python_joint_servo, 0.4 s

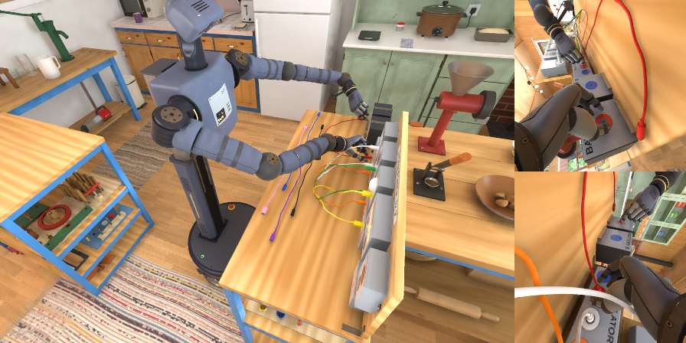R joints 63 -9 -89 54 10 -26 -7, 658 217 913, 85 0 -53, 0 100 0, 13, tips 15 27 124, 15 67 125, 6 43 74, -10 40 66, -21 39 60. L joints 44 58 -43 43 135 -64 -157, 627 523 920, 81 -2 -59, 2 100 0, 14, tips 15 -27 125, 16 -67 126, 6 -44 74, -10 -40 66, -21 -39 60. Torso joints 746. Base. Camera 603 -727 1691, -32 64 -70, 92 38 -7
right.servo_j([1.095, -0.154, -1.550, 0.945, 0.180, -0.460, -0.127])
right.gripper.move(0.013)
right.move_thumb(0.015, 0.027, 0.124)
right.move_index(0.015, 0.067, 0.125)
right.move_middle(0.006, 0.043, 0.074)
right.move_ring(-0.010, 0.040, 0.066)
right.move_little(-0.021, 0.039, 0.060)
left.servo_j([0.760, 1.012, -0.747, 0.752, 2.364, -1.109, -2.745])
left.gripper.move(0.014)
left.move_thumb(0.015, -0.027, 0.125)
left.move_index(0.016, -0.067, 0.126)
left.move_middle(0.006, -0.044, 0.074)
left.move_ring(-0.010, -0.040, 0.066)
left.move_little(-0.021, -0.039, 0.060)
torso.move(0.746)
base.move(0.000, 0.000, 0.000)

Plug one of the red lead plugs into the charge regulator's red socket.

right.servo_j([1.091, -0.155, -1.546, 0.944, 0.169, -0.461, -0.123])
right.gripper.move(0.009)
right.move_thumb(0.015, 0.031, 0.124)
right.move_index(0.015, 0.063, 0.125)
right.move_middle(0.006, 0.043, 0.075)
right.move_little(-0.021, 0.039, 0.059)
left.servo_j([0.759, 1.013, -0.746, 0.753, 2.364, -1.109, -2.745])
left.gripper.move(0.013)
left.move_thumb(0.015, -0.026, 0.124)
left.move_index(0.015, -0.067, 0.126)
left.move_ring(-0.010, -0.040, 0.067)
